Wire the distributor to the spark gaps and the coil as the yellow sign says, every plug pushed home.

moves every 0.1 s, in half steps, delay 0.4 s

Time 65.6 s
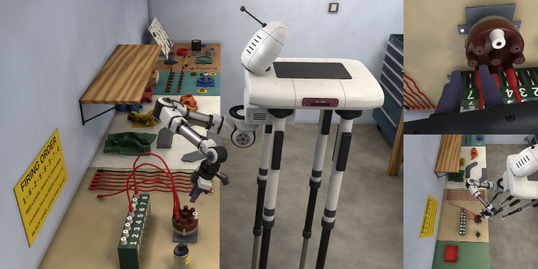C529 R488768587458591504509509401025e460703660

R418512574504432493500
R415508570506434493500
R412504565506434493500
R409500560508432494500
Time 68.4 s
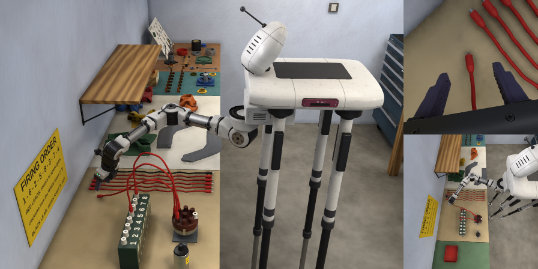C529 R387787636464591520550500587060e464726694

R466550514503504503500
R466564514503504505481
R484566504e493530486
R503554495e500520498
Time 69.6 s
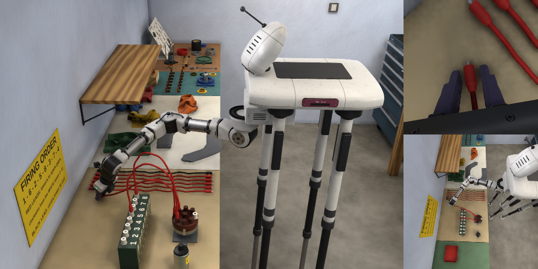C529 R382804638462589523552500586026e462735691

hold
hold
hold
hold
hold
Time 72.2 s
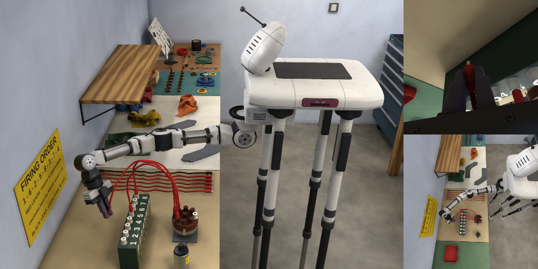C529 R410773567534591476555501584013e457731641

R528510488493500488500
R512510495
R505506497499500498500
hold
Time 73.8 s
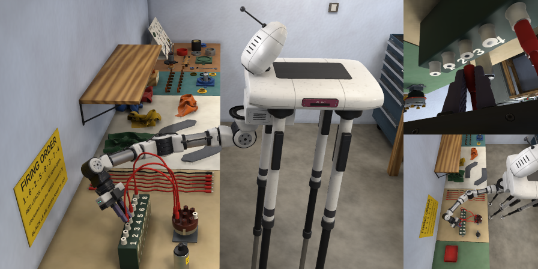C529 R430767554554577466554499584013e457738641

R502522499
R502530499
R503536497501500502500
R503544497
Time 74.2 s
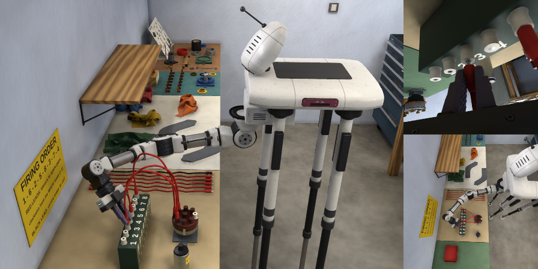C529 R430769554554578467554498584013e457738640

R501550496
hold
hold
R500524498504500499500
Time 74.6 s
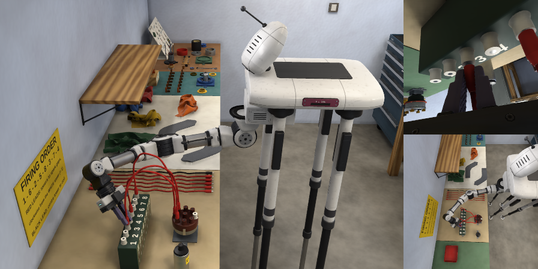C529 R430770554553578466554500584013e457739641

R498506500503500497510e501494502
R498504500501500496507
R500502500
hold
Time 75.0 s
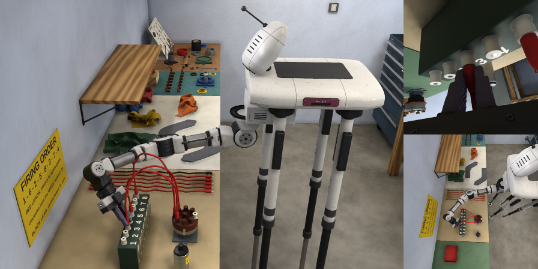C529 R430771554553578466554500584013e457740641

R498496501
R481486512
R461474523501502502504
R438460544503510505500
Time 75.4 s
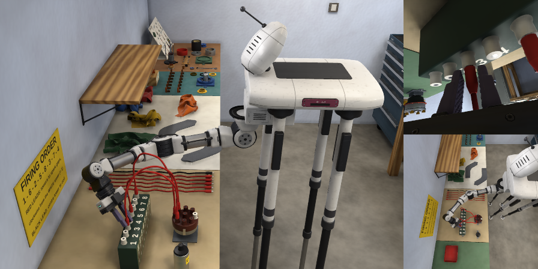C529 R430772554554577467554499584023e457739641

R424452564506518508516
R422460592509530513500
R433476611513540515500
R458498628517546516500e498500656
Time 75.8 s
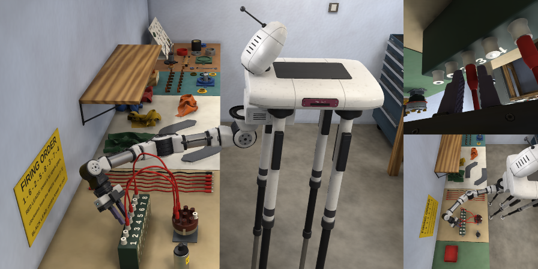C529 R427769556554577467554499584020e457737640

R483514628519550515500e512502666
R509524624523552514500
R526526618524554512500
R543524610526554511500e543494632
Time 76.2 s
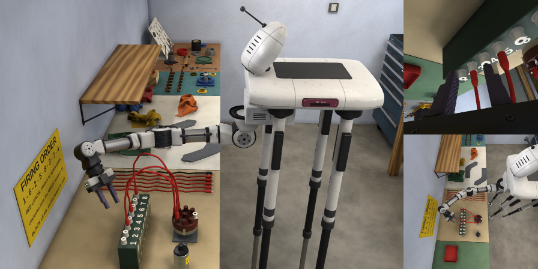C529 R414762570543582463566499575036e455732652

R555522604529554507500
R567518595532556504500
R575514587533556502500
R584514578535556498500
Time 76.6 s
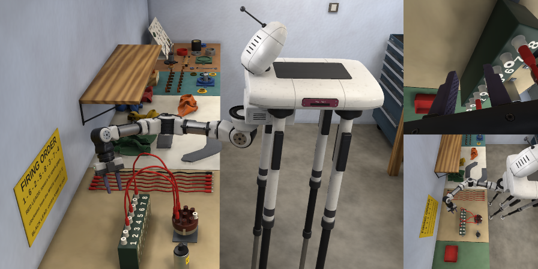C529 R412765598518592465590499543036e460733684

R591516572536556495500e534454546
R599516566535554492500e529454534
R604516563535554490500e526454527
R608516556534554486500
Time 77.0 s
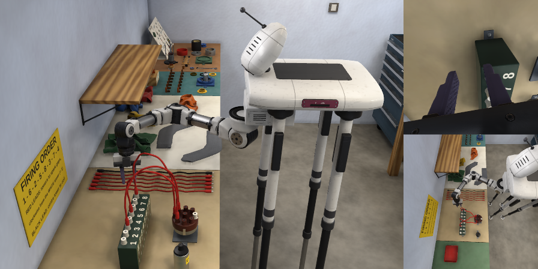C529 R424769617502598480600499505036e469729704

R611516550535554482500e518448511
R615518545532554479500e518436502
R618518540531554477500e516446502
R619520534527554474500e513474505
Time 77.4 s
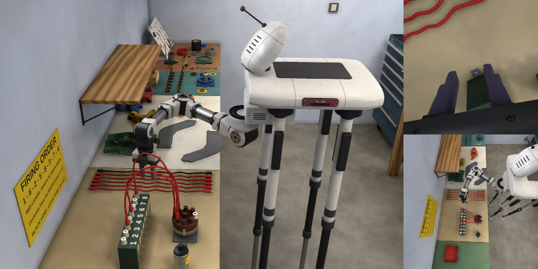C529 R443772631502600503594499467036e476721713

R618522529526554471500e512494511
R615524525522554468500e514508518
R615526520519556466500e519516523
R608530514515558463500e524524529
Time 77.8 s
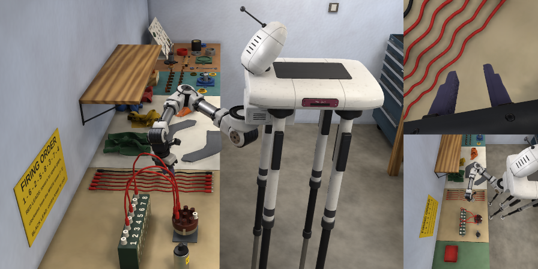C529 R463776640516597519578500438036e480711715

R599536508514558462500e527536533
R578542503509556463500e533560543
R556544499504550468500e537576542
R530538497502540476500
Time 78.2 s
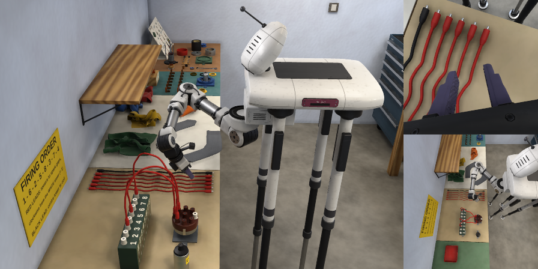C529 R486780646542588524550500413036e484711719

R515530498500528484500
R505518497500516490500
hold
R498500500500500500500
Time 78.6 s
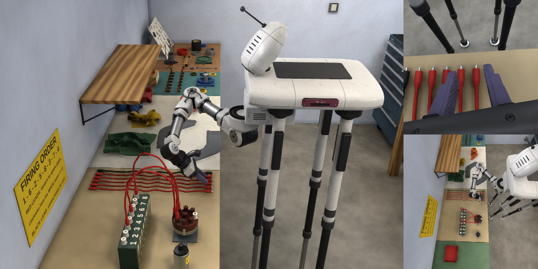C529 R505788648568573508512500401036e490721727

hold
hold
R502516500500498500484
R502534500
